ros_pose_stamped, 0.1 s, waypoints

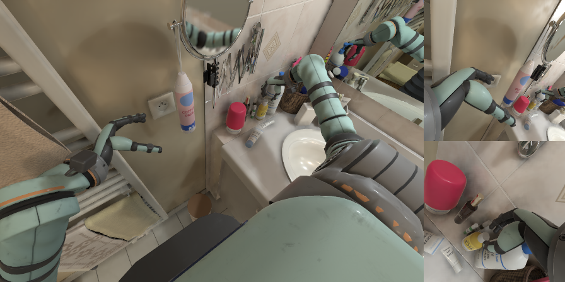R 418 -586 957, -1 0 -100, 99 14 -1, 28, tips 13 20 104, 20 60 105, 5 60 105. L 340 -69 1154, -5 -91 -41, -100 6 -1, 81, tips 13 10 103, 18 -89 104, 3 -89 105. Camera 75 -44 1456, 47 -34 -82, -56 -83 2
right_pose: {position: {x: 0.4181, y: -0.5864, z: 0.9568}, orientation: {x: -0.656, y: -0.755, z: 0.002, w: 0.003}}
right_gripper: {position: 0.0278}
right_thumb: {thumb_x: 0.0128, thumb_y: 0.0200, thumb_z: 0.1039}
right_index: {index_x: 0.0198, index_y: 0.0605, index_z: 0.1052}
right_middle: {middle_x: 0.0052, middle_y: 0.0604, middle_z: 0.1048}
left_pose: {position: {x: 0.3402, y: -0.0693, z: 1.1543}, orientation: {x: 0.574, y: -0.614, z: 0.377, w: 0.391}}
left_gripper: {position: 0.0806}
left_thumb: {thumb_x: 0.0127, thumb_y: 0.0103, thumb_z: 0.1033}
left_index: {index_x: 0.0178, index_y: -0.0890, index_z: 0.1043}
left_middle: {middle_x: 0.0034, middle_y: -0.0894, middle_z: 0.1053}

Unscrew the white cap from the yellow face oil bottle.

right_pose: {position: {x: 0.4292, y: -0.5879, z: 0.9418}, orientation: {x: -0.658, y: -0.753, z: -0.001, w: 0.000}}
right_gripper: {position: 0.0091}
right_thumb: {thumb_x: 0.0138, thumb_y: 0.0360, thumb_z: 0.0999}
right_index: {index_x: 0.0188, index_y: 0.0525, index_z: 0.1032}
right_middle: {middle_x: 0.0052, middle_y: 0.0524, middle_z: 0.1028}
left_pose: {position: {x: 0.3403, y: -0.0695, z: 1.1546}, orientation: {x: 0.573, y: -0.614, z: 0.377, w: 0.390}}
